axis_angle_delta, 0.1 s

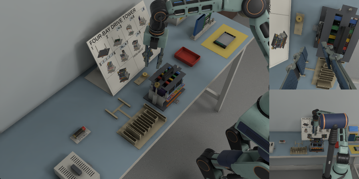R 521 279 191, 0 0 -100, -83 -56 0, 38. Base. Camera -147 1064 1212, 45 -46 -76, -68 -73 4

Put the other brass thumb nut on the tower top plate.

position: 3.3 -1.6 -0.1; rotation: 0.00 -0.01 1.00 24.6
base: 0.0 0.0 0.0
